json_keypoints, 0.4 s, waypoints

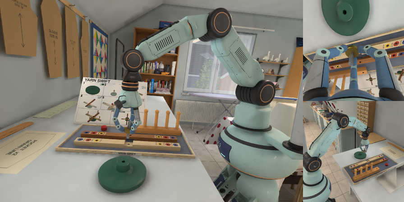R 536 212 980, 0 -1 -100, 78 -63 1, 29, tips 0 -26 146, 16 10 145, -18 12 145. Base. Camera 422 728 1212, 6 -97 -22, -99 -8 8
{"arm": {"points": [535.3, 212.6, 1099.6, 516.9, 227.1, 979.4, 554.7, 196.4, 979.8], "thumb": [0.0, -25.7, 146.2], "index": [16.5, 10.5, 144.8], "middle": [-18.3, 11.8, 145.1]}, "base": [0.0, 0.0, 0.000]}

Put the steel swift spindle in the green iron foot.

{"arm": {"points": [524.9, 293.5, 1088.6, 511.3, 302.9, 968.5, 540.7, 285.3, 968.7], "thumb": [0.0, -7.7, 138.2], "index": [2.9, -1.8, 135.8], "middle": [-4.7, -2.6, 136.1]}, "base": [-0.1, 0.0, 0.000]}
